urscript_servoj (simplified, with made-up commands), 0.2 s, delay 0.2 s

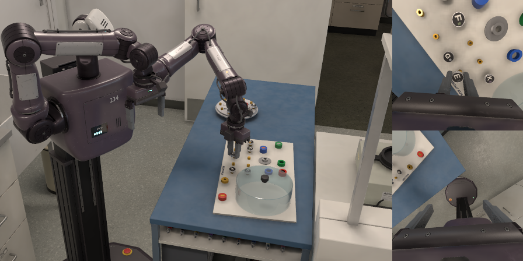R joints 166 10 -110 107 -52 70 -161, 306 37 1216, 0 0 -100, 0 -100 0, 110. L joints -3 112 -8 120 -69 13 31, 358 417 935, 0 0 -100, 100 0 0, 24. Torso joints 705. Base. Camera 1333 -785 1952, -60 61 -51, 71 71 1
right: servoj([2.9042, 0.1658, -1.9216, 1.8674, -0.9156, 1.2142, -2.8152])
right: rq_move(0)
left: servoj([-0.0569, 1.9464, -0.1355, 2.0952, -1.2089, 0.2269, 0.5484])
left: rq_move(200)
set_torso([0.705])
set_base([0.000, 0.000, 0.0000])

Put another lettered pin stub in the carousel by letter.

right: servoj([2.9027, 0.1655, -1.9223, 1.8677, -0.9149, 1.2122, -2.8151])
left: servoj([0.3922, 2.1548, -0.6486, 2.1623, -1.1077, 0.3409, 0.3873])
left: rq_move(254)
set_base([0.000, 0.000, 0.0004])
